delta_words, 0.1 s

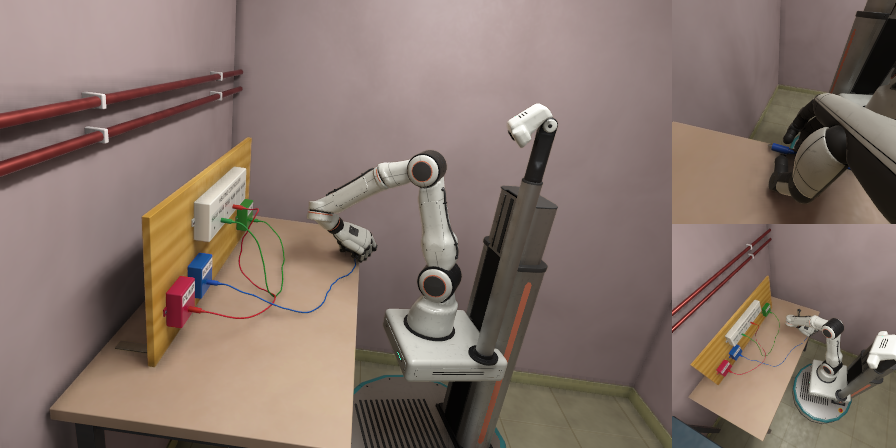R 169 758 1637, 10 86 50, 99 -3 -13, 13, tips 25 42 154, 25 91 156, 9 62 106, -14 57 94, -30 56 84. Base. Camera 757, 4 37 93, 99 -12 0

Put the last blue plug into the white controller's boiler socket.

R down 1 tipaway 0 close 2t500503501i500498500m500500500r500500499l500500500 B500500500
